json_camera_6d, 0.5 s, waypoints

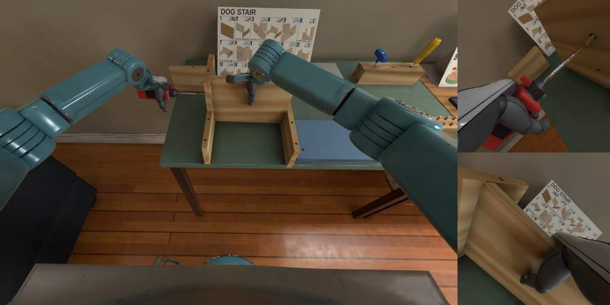R 77 -194 649, 0 54 84, 5 -84 54, 11, tips 16 23 124, 21 49 125, 5 50 125. L -234 -179 684, 0 61 80, -7 79 -60, 0, tips 20 -24 126, 20 -37 102, 5 -34 91. Base. Camera 1366, 0 -56 -83
{"right": {"position": [0.077, -0.194, 0.649], "rotation": [-0.999, -0.041, 0.021, 0.046, -0.840, 0.541], "gripper": 0.011, "thumb": [0.016, 0.023, 0.124], "index": [0.021, 0.049, 0.125], "middle": [0.005, 0.050, 0.125]}, "left": {"position": [-0.234, -0.179, 0.684], "rotation": [0.997, 0.058, -0.042, -0.072, 0.794, -0.604], "gripper": 0.000, "thumb": [0.020, -0.024, 0.126], "index": [0.020, -0.037, 0.102], "middle": [0.005, -0.034, 0.091]}, "base": [0.000, 0.000, 0.000]}

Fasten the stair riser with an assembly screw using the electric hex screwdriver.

{"right": {"position": [0.075, -0.192, 0.650], "rotation": [-0.999, -0.042, 0.025, 0.049, -0.827, 0.560], "gripper": 0.000, "thumb": [0.021, 0.068, 0.103], "index": [0.017, 0.019, 0.106], "middle": [0.005, 0.034, 0.116]}, "left": {"position": [-0.228, -0.181, 0.683], "rotation": [0.997, 0.072, -0.042, -0.082, 0.804, -0.589], "gripper": 0.000, "thumb": [0.025, -0.041, 0.124], "index": [0.019, -0.031, 0.097], "middle": [0.004, -0.027, 0.075]}, "base": [0.000, 0.000, 0.000]}
